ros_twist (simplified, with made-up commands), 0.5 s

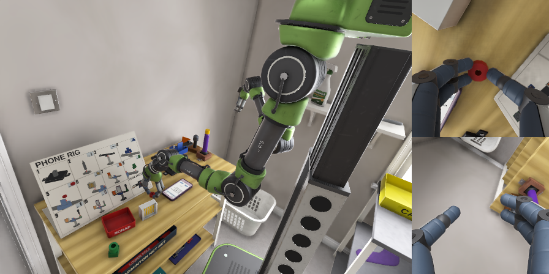R 362 -496 340, 30 -23 -93, -25 92 -31, 53, tips 0 -36 145, 12 34 146, -12 34 146. L 533 138 39, 0 0 -100, 99 14 0, 18, tips 0 17 145, 12 -18 147, -12 -18 146. Base. Camera 70 772 776, 31 -83 -47, -90 -41 13

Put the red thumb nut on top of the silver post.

right_twist: {linear: {x: 0.000, y: 0.000, z: 0.000}, angular: {x: 0.00, y: 0.00, z: 0.00}}
right_gripper: {position: 0.053}
right_thumb: {thumb_x: 0.000, thumb_y: 0.000, thumb_z: 0.000}
right_index: {index_x: 0.000, index_y: 0.000, index_z: 0.000}
right_middle: {middle_x: 0.000, middle_y: 0.000, middle_z: 0.000}
left_twist: {linear: {x: 0.000, y: 0.001, z: 0.002}, angular: {x: 0.00, y: 0.00, z: 0.00}}
left_gripper: {position: 0.003}
left_thumb: {thumb_x: 0.000, thumb_y: 0.000, thumb_z: 0.000}
left_index: {index_x: 0.000, index_y: 0.002, index_z: -0.002}
left_middle: {middle_x: 0.000, middle_y: 0.000, middle_z: 0.000}
cmd_vel: {linear: {x: 0.000, y: 0.000}, angular: {z: 0.000}}
